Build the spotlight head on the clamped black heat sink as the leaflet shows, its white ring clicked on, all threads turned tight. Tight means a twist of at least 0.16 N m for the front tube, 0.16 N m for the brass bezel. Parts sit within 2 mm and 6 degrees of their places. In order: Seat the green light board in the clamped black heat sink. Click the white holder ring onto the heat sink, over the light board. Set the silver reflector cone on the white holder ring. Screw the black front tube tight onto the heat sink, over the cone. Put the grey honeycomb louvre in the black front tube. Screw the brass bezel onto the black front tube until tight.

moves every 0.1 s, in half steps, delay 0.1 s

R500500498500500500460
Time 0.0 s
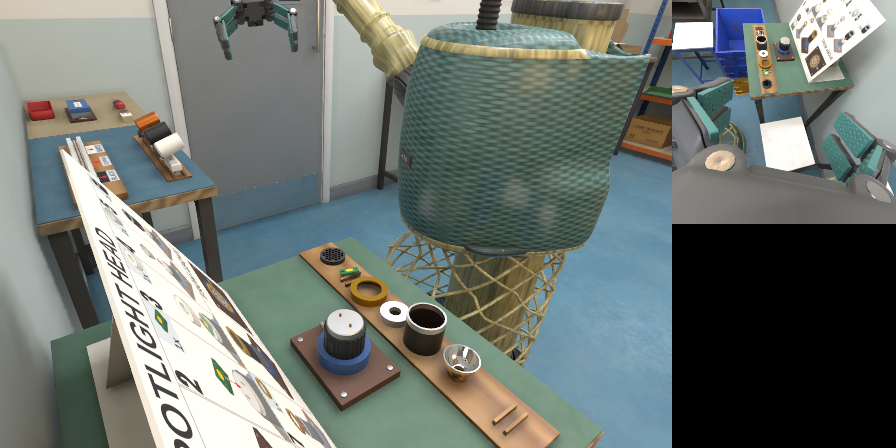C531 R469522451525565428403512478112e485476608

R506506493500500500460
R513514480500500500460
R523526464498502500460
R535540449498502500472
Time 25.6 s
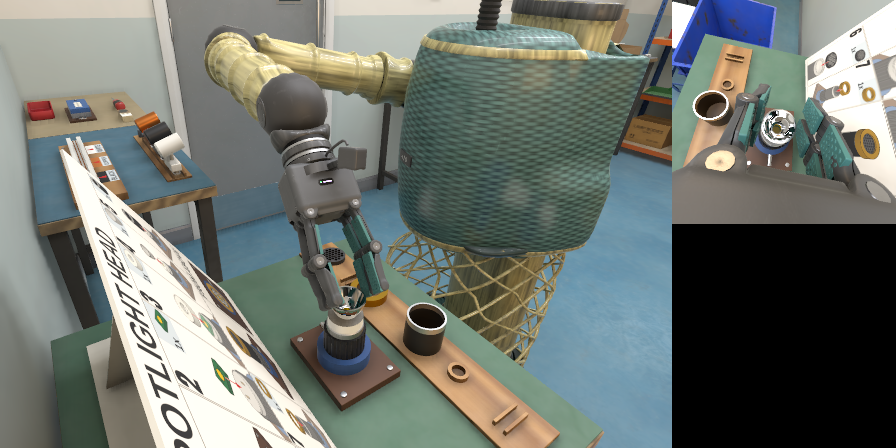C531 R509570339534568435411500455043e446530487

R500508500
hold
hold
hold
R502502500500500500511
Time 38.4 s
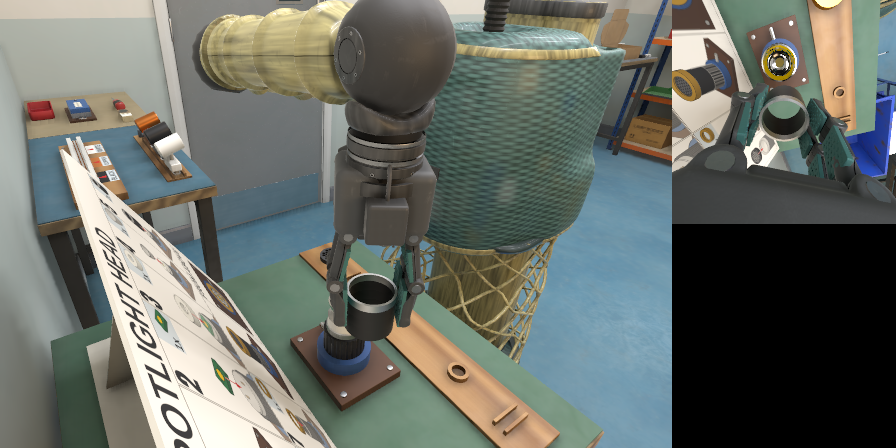C531 R514564327501600500600499504049e458524432

hold
R500500498
hold
hold
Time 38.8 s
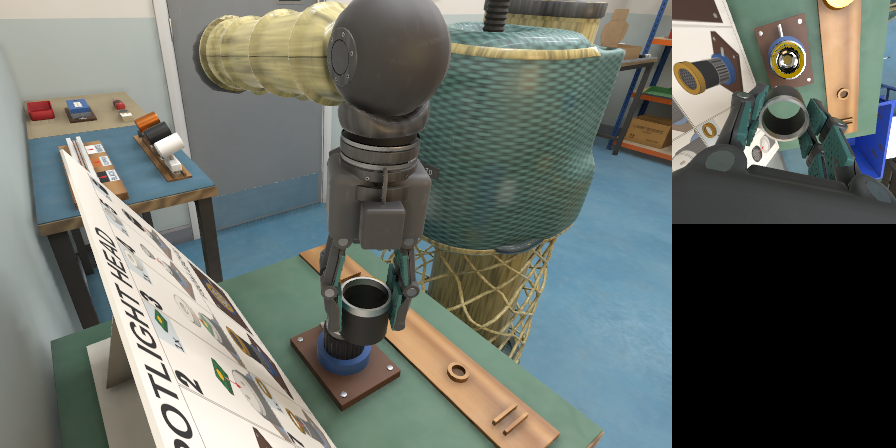C531 R512564326500600500600500507049e458524431

R497498512504500501500
R492498525508500500500
R487500536512500501500
R486502544516500502500
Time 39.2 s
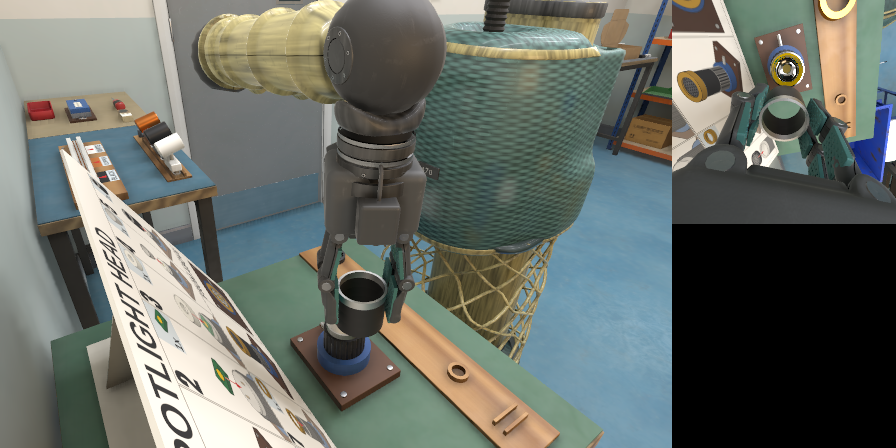C531 R511564330500600504600500507049e457524432

R487502538514500501500
R492502527510500500500e495484511
R496506516e500476510
R500508508e500478508
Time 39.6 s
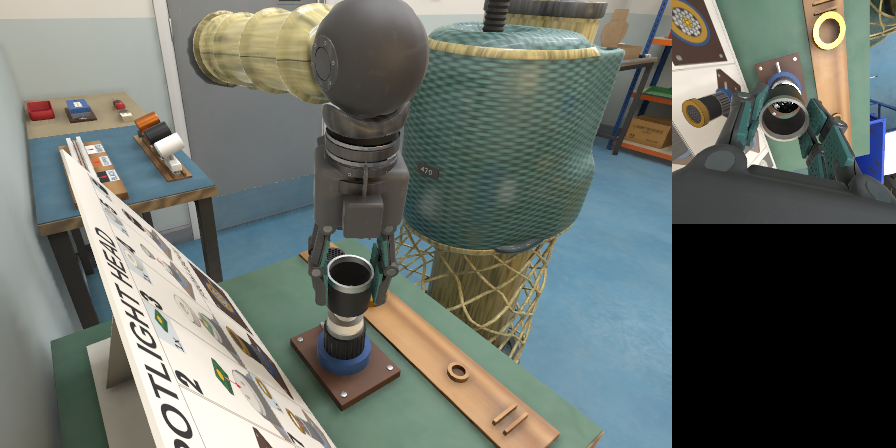C531 R509565337499599513600500508049e455523435

R499508504e499490504
R499504504e497496503
R499502506
R501502506498500500500
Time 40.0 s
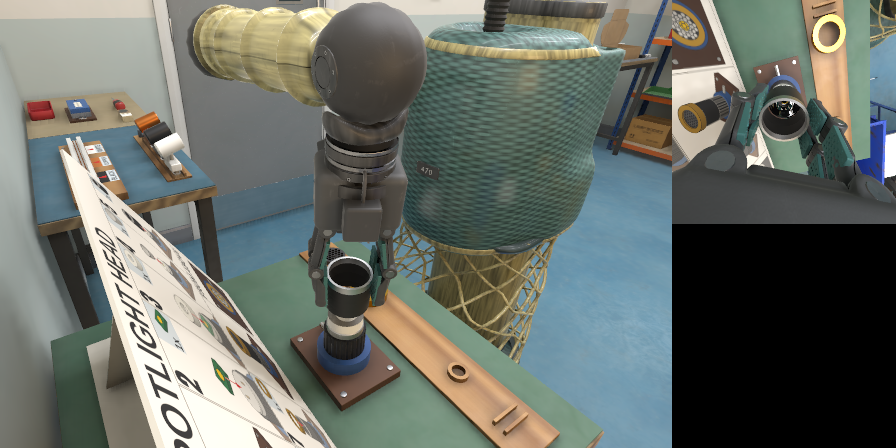C531 R509567338499599513600500508049e455520436

R501504504488500499500
R499506506482500498500
R499508506482500498500
R499512504486500499500
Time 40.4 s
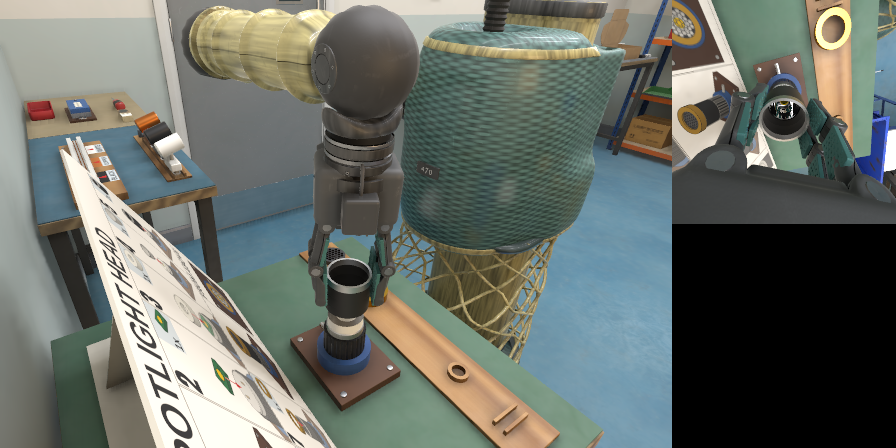C531 R509568340500600504600500508049e451520440

R502516500
R502518500
R500518500
R500516500
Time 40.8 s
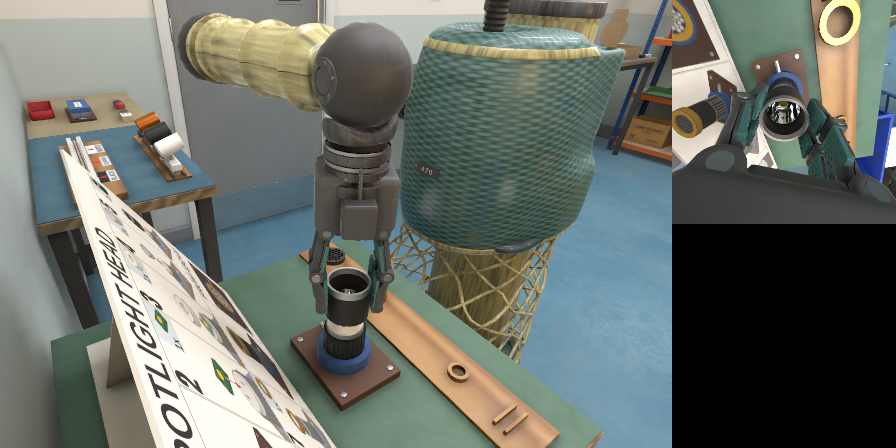C531 R509572340500600499600500508049e448522443

hold
R500502500
hold
hold
R500506500
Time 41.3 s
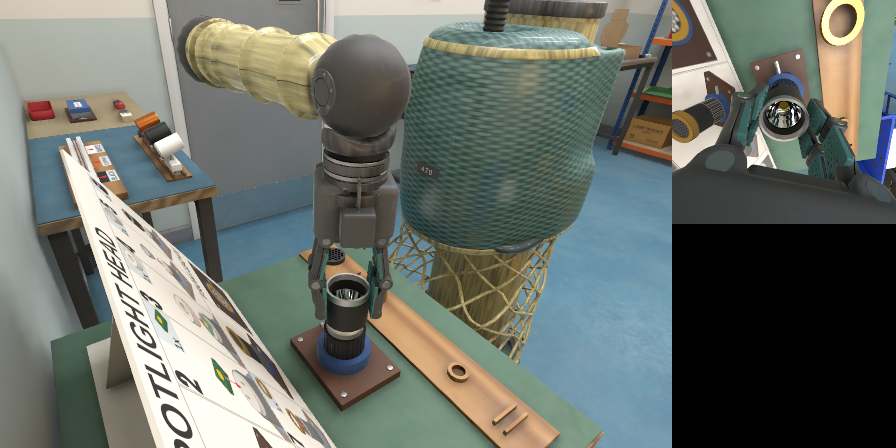C531 R509573340500600499600500508049e448523443

R500512500
R500514500
R502512500500506500500
R502506500498542500500
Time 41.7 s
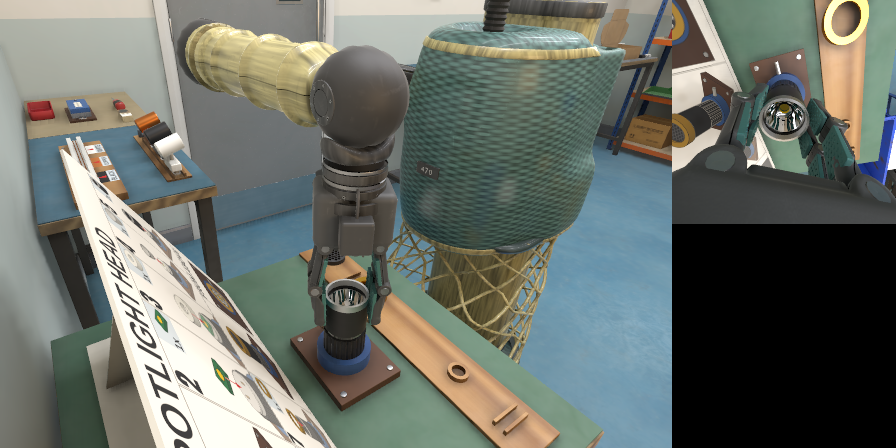C531 R509576340500600499600500507049e448524443

R502502500498580500500
R502502500500596498500
R502502500499602498500
R502502500499602498500
